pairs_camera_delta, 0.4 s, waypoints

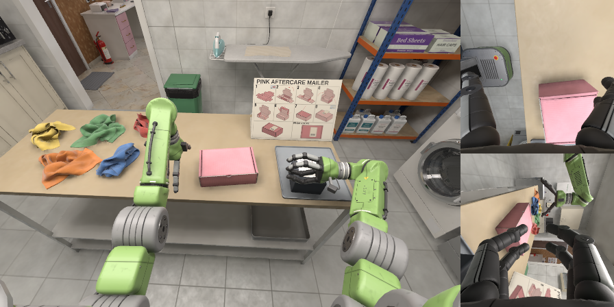R 214 53 690, -98 -3 21, -13 -70 -70, 29, tips 18 -22 146, 18 22 147, -18 22 146, -18 -22 146. L -193 58 733, 0 69 72, 7 -72 69, 126, tips 18 100 127, 18 -98 133, -18 -102 129, -18 102 129. Base. Head 0 46. Camera 1517, 0 -69 -72

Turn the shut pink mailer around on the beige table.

R: position x=-3 y=+0 z=-1 rotation rx=+0.1 ry=+0.2 rz=-0.1 grip=+1 thumb thumb_x=+0 thumb_y=+0 thumb_z=+0 index index_x=+0 index_y=+0 index_z=+0 middle middle_x=+0 middle_y=+1 middle_z=+0 ring ring_x=+0 ring_y=+0 ring_z=+0 | L: position x=-3 y=+1 z=-1 rotation rx=+0.1 ry=+0.1 rz=-0.2 thumb thumb_x=+0 thumb_y=+1 thumb_z=-1 index index_x=+0 index_y=-4 index_z=-5 middle middle_x=+0 middle_y=-1 middle_z=-1 ring ring_x=+0 ring_y=+0 ring_z=-1 | base forward=+13 left=-33 turn_left=+1.0
